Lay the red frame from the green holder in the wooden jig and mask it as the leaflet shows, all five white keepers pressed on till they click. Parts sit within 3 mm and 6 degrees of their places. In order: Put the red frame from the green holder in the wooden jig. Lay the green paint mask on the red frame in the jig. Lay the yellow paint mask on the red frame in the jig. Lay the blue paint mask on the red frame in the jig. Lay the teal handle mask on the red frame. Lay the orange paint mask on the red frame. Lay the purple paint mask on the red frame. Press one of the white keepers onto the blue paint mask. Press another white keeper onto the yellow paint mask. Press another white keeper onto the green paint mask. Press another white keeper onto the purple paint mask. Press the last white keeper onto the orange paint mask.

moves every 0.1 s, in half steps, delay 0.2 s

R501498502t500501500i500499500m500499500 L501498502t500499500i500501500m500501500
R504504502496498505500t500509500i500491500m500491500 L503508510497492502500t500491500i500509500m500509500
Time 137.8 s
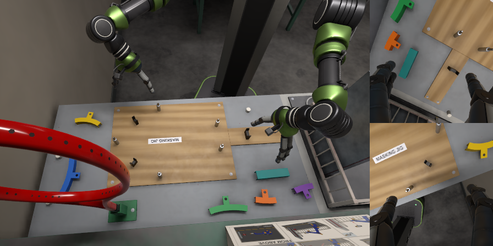C562 R452666378497599487402500522127t500425646i512574647m488574647e496599453 L573665323487599490454503589126t500575645i512426647m488426647e614597396

R507512500490494515500t500512500i500488500m500488500 L506524522494480506500t500488500i500512500m500512500
R514522504481488527500t500511500i500489500m500489500 L510540545490462511500t500489500i500511500m500511500
R521528504473482541500t500510499i500490499m500490499 L515550565485444518500t500489500i500511500m500511500
R526524508467476554500t500511500i500489500m500489500 L522548585484430524500t500489500i500511500m500511500
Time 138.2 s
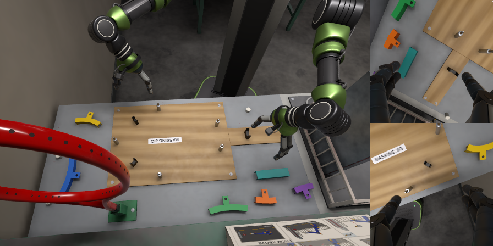C562 R453668378492598483402495519109t500436646i512562647m488562647e499600455 L574669325486598486447504584109t500564646i512438647m488438647e615600401

R531514514464470561500t500511500i500489500m500489500 L529538597485420530500t500489500i500511500m500511500
R533496520462466566500t500512500i500488500m500488500 L533518604489414532500t500489500i500511500m500511500
R535478524464464570500t500511500i500489500m500489500 L538498608492414535500t500489500i500511500m500511500
R538460526465462571500t500511500i500489500m500489500 L538480605495416535500t500489500i500511500m500511500
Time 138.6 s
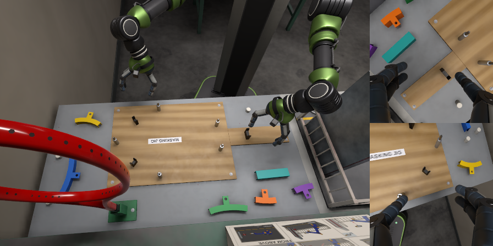C562 R456670379467587462406468509083t500449646i512549647m488549647e512607469 L577675339482594472417501556083t500551646i512450647m488450647e624609428

R542444529468460572500t500511500i500488500m500488500 L538466601497420534500t500497500i500502500m500502500
R545428534470460571500t500512500i500488500m500488500 L536460585499432531500t500488498i500509499m500509499
R550412538473460572500t500504499i500497499m500497499 L529460569499446526500t500497500i500502500m500502500
R556398544475460572500t500513497i500490498m500490498 L520470546499464519500t500488498i500510499m500510499
